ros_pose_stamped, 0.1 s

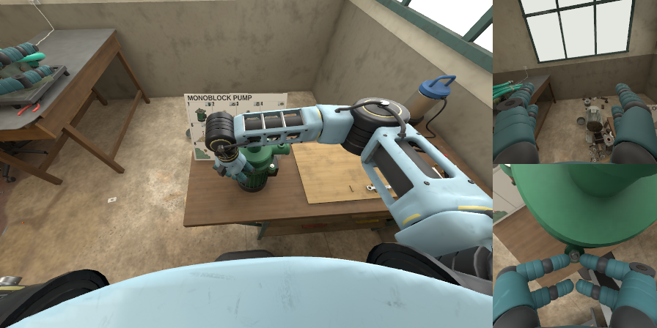R 392 12 191, 9 -9 -99, -54 -84 3, 10, tips 19 -13 109, 19 13 110, -19 8 107, -19 -9 107. L 477 426 527, 100 4 -7, 3 -99 -14, 112, tips 19 66 131, 19 -66 131, -19 -66 131, -19 66 131. Base. Camera 122 -3 674, 53 -4 -84, -8 -100 0
right_pose: {position: {x: 0.3916, y: 0.0123, z: 0.1911}, orientation: {x: 0.958, y: -0.279, z: 0.054, w: 0.031}}
right_gripper: {position: 0.0101}
right_thumb: {thumb_x: 0.0186, thumb_y: -0.0129, thumb_z: 0.1092}
right_index: {index_x: 0.0186, index_y: 0.0134, index_z: 0.1096}
right_middle: {middle_x: -0.0186, middle_y: 0.0085, middle_z: 0.1065}
right_ring: {ring_x: -0.0186, ring_y: -0.0093, ring_z: 0.1067}
left_pose: {position: {x: 0.4771, y: 0.4262, z: 0.5272}, orientation: {x: -0.731, y: 0.036, z: -0.679, w: 0.061}}
left_gripper: {position: 0.1117}
left_thumb: {thumb_x: 0.0186, thumb_y: 0.0661, thumb_z: 0.1310}
left_index: {index_x: 0.0186, index_y: -0.0661, index_z: 0.1310}
left_middle: {middle_x: -0.0186, middle_y: -0.0661, middle_z: 0.1310}
left_ring: {ring_x: -0.0186, ring_y: 0.0661, ring_z: 0.1310}
base: {forward: 0.0000, left: 0.0000, turn_left: 0.000}

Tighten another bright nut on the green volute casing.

right_pose: {position: {x: 0.3917, y: 0.0119, z: 0.1909}, orientation: {x: 0.960, y: -0.273, z: 0.054, w: 0.031}}
right_gripper: {position: 0.0090}
right_thumb: {thumb_x: 0.0186, thumb_y: -0.0122, thumb_z: 0.1091}
right_index: {index_x: 0.0186, index_y: 0.0127, index_z: 0.1094}
right_middle: {middle_x: -0.0186, middle_y: 0.0117, middle_z: 0.1084}
right_ring: {ring_x: -0.0186, ring_y: -0.0109, ring_z: 0.1079}
left_pose: {position: {x: 0.4771, y: 0.4264, z: 0.5271}, orientation: {x: -0.731, y: 0.036, z: -0.678, w: 0.061}}
left_index: {index_x: 0.0186, index_y: -0.0662, index_z: 0.1310}
left_middle: {middle_x: -0.0186, middle_y: -0.0662, middle_z: 0.1310}
